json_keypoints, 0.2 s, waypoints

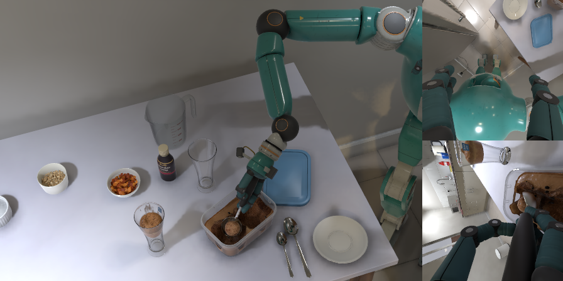R 668 -419 930, 85 -20 -48, -47 11 -88, 16, tips 0 24 113, 12 63 145, -12 50 147. L 307 -33 1230, -1 0 -100, 0 -100 0, 126, tips 0 75 145, 12 -74 147, -12 -74 147. Camera 1497 54 2443, -51 -33 -79, -47 88 -6
{"right": {"points": [565.7, -395.4, 987.4, 676.5, -421.3, 945.4, 659.8, -417.4, 914.1], "thumb": [0.0, 23.7, 113.2], "index": [11.5, 62.9, 144.7], "middle": [-11.5, 50.0, 146.8]}, "left": {"points": [309.0, -32.7, 1349.7, 307.5, -105.8, 1229.7, 307.3, 40.3, 1229.8], "thumb": [0.0, 75.1, 145.4], "index": [11.5, -74.1, 146.5], "middle": [-11.5, -74.1, 146.5]}}

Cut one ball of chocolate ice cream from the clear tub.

{"right": {"points": [581.4, -392.5, 1019.3, 680.3, -423.4, 957.9, 669.3, -419.7, 941.6], "thumb": [0.0, 26.1, 107.8], "index": [10.5, 49.3, 146.4], "middle": [-11.5, 49.8, 146.0]}, "left": {"points": [307.7, -32.9, 1349.5, 307.8, -106.2, 1229.6, 307.6, 39.9, 1229.4]}}
